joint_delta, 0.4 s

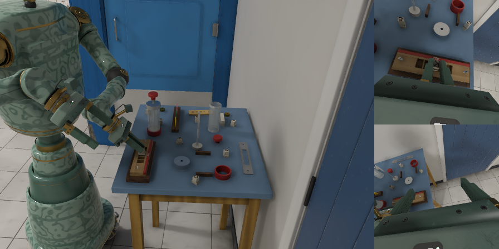R joints 39 79 -33 134 70 -69 -116, 480 -313 267, 76 16 -63, 20 -98 0, 110. L joints 54 -11 -81 75 42 -121 -46, 486 -89 69, 69 19 -70, 27 -96 0, 16. Torso joints 382. Base. Camera 898 -931 717, -23 83 -51, 96 29 3

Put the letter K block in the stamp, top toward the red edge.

R499501500500499501500500 L498499489487490521499484 B500500500
